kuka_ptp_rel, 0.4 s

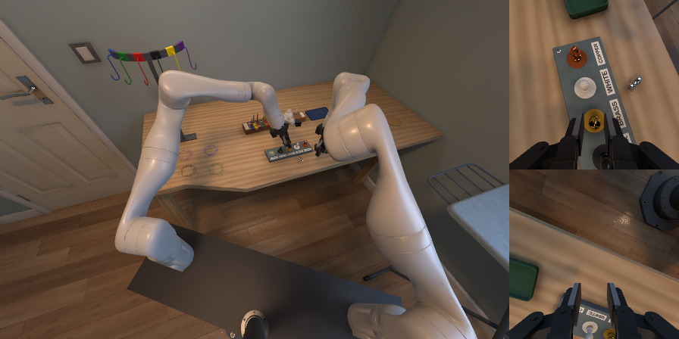R joints 42 57 55 61 -44 81 -117, 637 -115 106, 0 0 -100, -85 53 0, 30. L joints -9 66 -59 67 39 50 33, 686 41 65, 14 -45 -88, -95 -31 1, 23. Camera 14 21 717, 57 17 -81, 29 -96 0

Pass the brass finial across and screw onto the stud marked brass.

L: PTP_REL {A1 -0.03, A2 -0.02, A3 0.12, A4 0.40, A5 0.06, A6 -0.36, A7 -0.19}
L: GRIP(17.9)
